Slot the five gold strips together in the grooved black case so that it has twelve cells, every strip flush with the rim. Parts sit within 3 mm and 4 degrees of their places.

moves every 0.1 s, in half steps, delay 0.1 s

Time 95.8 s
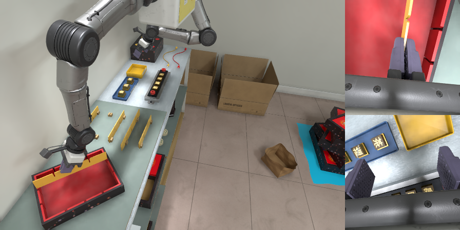C541 R455669585457589514541505591094e556635583 L406690377457586472446500584002e438570391

L501518499
L500520500
L500520500
L500524500
L500528500
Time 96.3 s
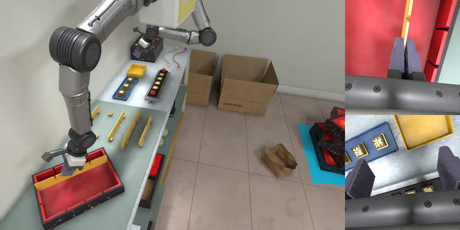C541 R455669585457589514541505591094e556635583 L406695377457586472446500584002e438574392

L500528500
L501526501e493526510
L500524500
L499520501
L500516500
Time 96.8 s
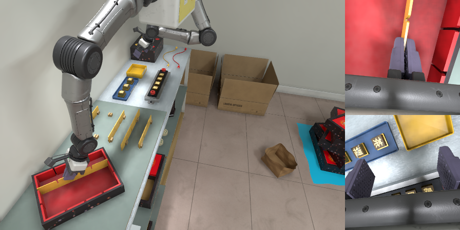C541 R455669585457589514541505591094e556635583 L406702377457586472446500584002e438581394

L500510500
hold
hold
L500504500500500500528
hold
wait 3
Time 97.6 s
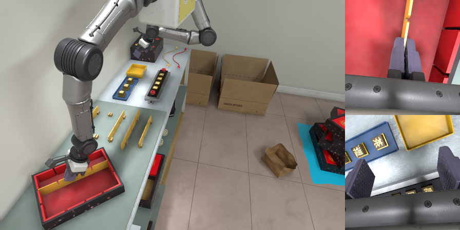C541 R455669585457589514541505591094e556635583 L406703377457586472446500584003e438583395

hold
hold
hold
L500496500
L500484500
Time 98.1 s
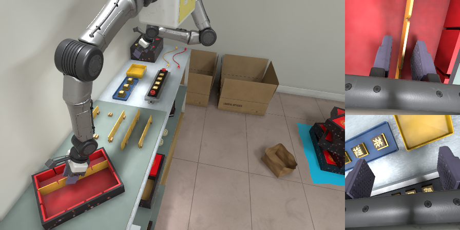C541 R455669585457589514541505591094e556635583 L406704377457586472446500584030e438583395

L500468500
L500450503
L499438513500496500500
L496440538500490500500
L494454567500482500500
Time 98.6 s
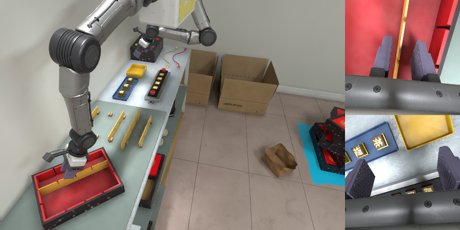C541 R455669585457589514541505591094e556635583 L406694378457586472445500583030e438574392

L494472592500476500500
L494482603500474500500
L493492608500472500500
L493498608500470500500
L492500612501470501500
